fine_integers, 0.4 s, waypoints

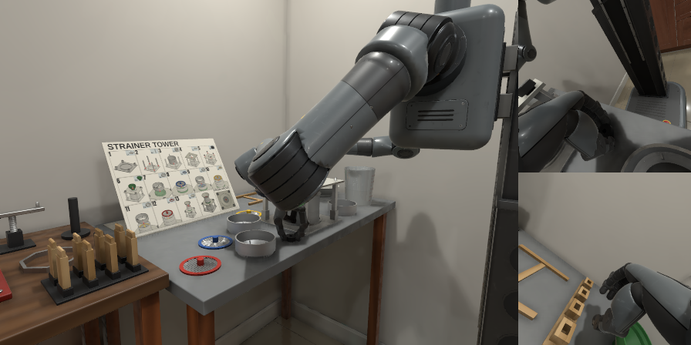R 698 -375 106, 24 -4 -97, 96 -12 24, 38, tips 16 20 123, 26 74 125, 6 74 125, -13 40 66. L 370 104 18, -1 1 -100, 64 77 0, 22, tips 17 -29 123, 25 -66 125, 6 -68 124, -13 -41 57. Base. Camera -35 775 312, 60 -79 -15, -80 -61 0
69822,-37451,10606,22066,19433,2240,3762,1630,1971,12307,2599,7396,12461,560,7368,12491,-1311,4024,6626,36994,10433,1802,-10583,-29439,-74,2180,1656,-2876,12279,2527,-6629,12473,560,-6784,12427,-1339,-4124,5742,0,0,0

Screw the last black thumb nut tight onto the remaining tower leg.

69825,-37452,10603,22066,19432,2239,3741,1641,1928,12340,2591,7408,12464,560,7362,12494,-1329,4022,6637,37008,10429,5354,-10583,-29440,-75,734,1805,-4173,11949,2451,-6084,12248,560,-6049,12149,-1327,-4144,5690,1,0,-1
